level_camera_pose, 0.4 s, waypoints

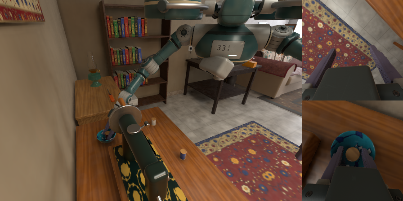R -238 537 586, -45 81 -39, -65 0 76, 42. L 512 370 294, 0 100 0, -94 0 34, 80. Camera 577, 0 48 87, 100 0 0
R440634396455581461435500576042 L628592324500600500406500534080

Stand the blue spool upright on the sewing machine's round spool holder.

R450624395459581458428500569060
